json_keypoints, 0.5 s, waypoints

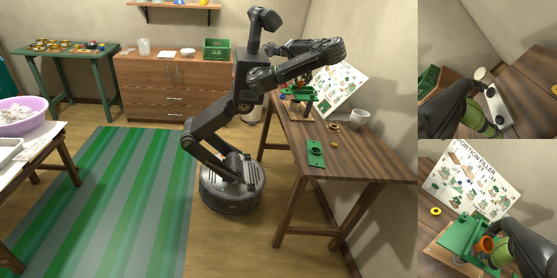R 320 5 990, 5 -3 -100, 100 0 5, 28, tips 15 25 124, 24 67 125, 6 68 125, -10 42 56, -22 42 51. L 469 438 873, -2 -1 -100, -8 -100 1, 96, tips 15 8 124, 23 -102 125, 6 -102 125, -10 -40 66, -21 -39 59. Base. Camera -157 -1244 1476, -2 80 -60, 100 5 3
{"right": {"points": [314.0, 7.6, 1109.9, 295.9, 4.4, 988.9, 343.5, 4.6, 991.2], "thumb": [15.2, 25.1, 124.2], "index": [24.1, 67.2, 125.4], "middle": [6.4, 68.4, 125.0], "ring": [-10.0, 42.0, 56.2], "little": [-21.8, 41.8, 50.6]}, "left": {"points": [471.0, 439.1, 992.6, 464.6, 380.9, 873.0, 473.5, 496.1, 872.2], "thumb": [15.0, 8.4, 124.1], "index": [23.3, -102.3, 125.5], "middle": [6.4, -102.0, 125.1], "ring": [-9.6, -39.9, 65.9], "little": [-21.3, -38.8, 59.4]}, "base": [0.0, 0.0, 0.000]}

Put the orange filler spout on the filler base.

{"right": {"points": [314.2, 7.1, 1105.2, 302.5, 4.2, 984.6, 335.5, 4.0, 986.0], "thumb": [16.0, 40.1, 120.4], "index": [22.9, 59.4, 123.6], "middle": [6.2, 61.6, 123.0], "ring": [-10.5, 41.5, 56.9], "little": [-21.5, 41.9, 50.5]}, "left": {"points": [471.2, 438.2, 992.6, 464.7, 380.1, 872.9, 473.8, 495.3, 872.3], "index": [23.2, -101.6, 125.2], "middle": [6.0, -102.1, 124.9], "ring": [-9.7, -39.8, 65.8], "little": [-21.1, -38.8, 59.5]}, "base": [0.0, 0.1, 0.000]}
